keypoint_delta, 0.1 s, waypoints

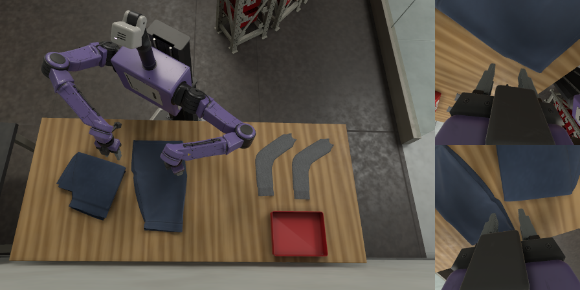R -437 1271 385, -5 98 -20, -97 0 24, 46. L -141 1290 333, 0 100 0, -41 0 91, 52. Base. Camera 2274, 3 94 33, 100 -4 0

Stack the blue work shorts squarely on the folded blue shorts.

R499499500502501501502501501 L500500500501500501501500501 B502500531
